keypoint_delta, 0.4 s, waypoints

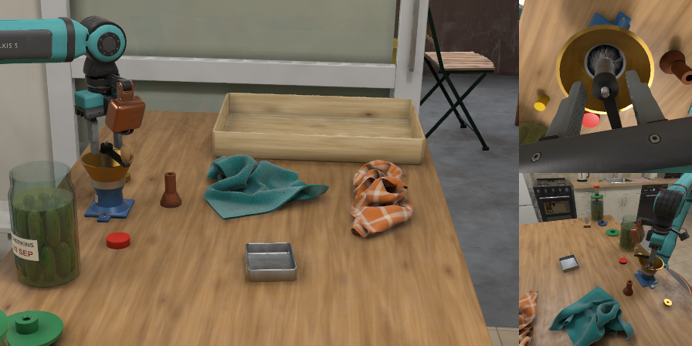R -309 620 1692, 0 100 0, 77 0 64, 44. Camera 767, 1 37 93, 100 -1 0

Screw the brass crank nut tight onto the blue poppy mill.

R500461512506500495495500507
